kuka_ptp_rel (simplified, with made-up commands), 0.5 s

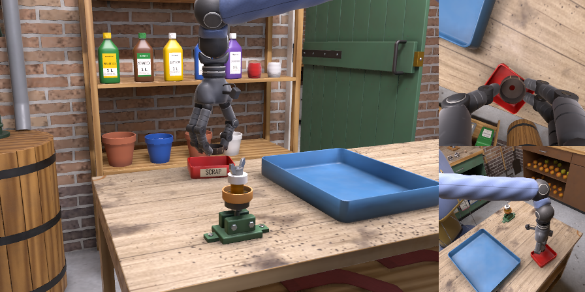R joints 119 18 -133 66 -70 39 47, 968 -223 87, -1 1 -100, 4 100 1, 45, tips 0 -34 176, 15 33 178, -15 33 178. Torso joints 455. Camera 177 543 352, 69 -68 -24, -70 -71 0

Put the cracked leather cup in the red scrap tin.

PTP_REL {A1 -1.07, A2 -1.29, A3 -1.66, A4 -4.76, A5 -0.40, A6 2.01, A7 -3.33}
GRIP(30.1)
